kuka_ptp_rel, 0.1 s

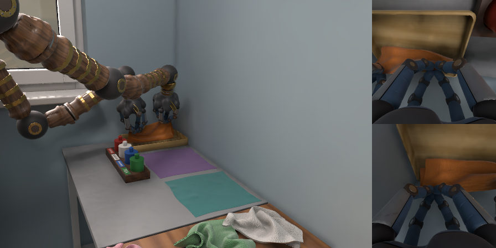R joints -25 56 2 38 15 -70 -100, 885 214 882, 24 40 -88, -55 81 22, 6, tips 0 -13 179, 11 -2 178, -1 13 178, -12 2 178. L joints -6 19 -1 101 -12 -105 34, 722 227 858, 26 17 -95, -80 -50 -31, 8, tips 0 15 177, 13 1 177, -1 -13 177, -13 0 177. Torso joints 393. Base. Camera -47 -1023 1341, 63 72 -30, 76 -65 3

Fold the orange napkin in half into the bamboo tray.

R: PTP_REL {A1 -0.05, A2 0.13, A3 -0.01, A4 -0.52, A5 0.02, A6 0.40, A7 -0.05}
R: GRIP(0.0)
L: GRIP(0.0)
